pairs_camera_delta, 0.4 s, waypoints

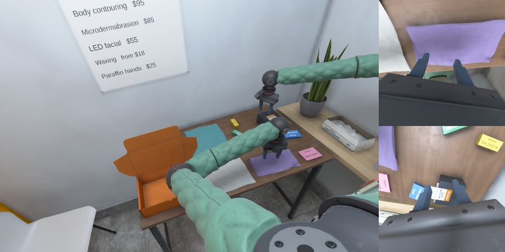R 459 -95 1089, 12 76 64, -67 -41 62, 48. L 432 161 950, 12 76 63, 99 -6 -11, 57. Base. Camera 856, -12 -76 -64

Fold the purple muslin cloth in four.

R: position x=-20 y=-14 z=+20 rotation rx=-0.3 ry=-1.4 rz=-1.2 | L: position x=+45 y=+32 z=+52 rotation rx=-1.5 ry=-11.3 rz=-9.5 | base forward=+0 left=+0 turn_left=+0.0
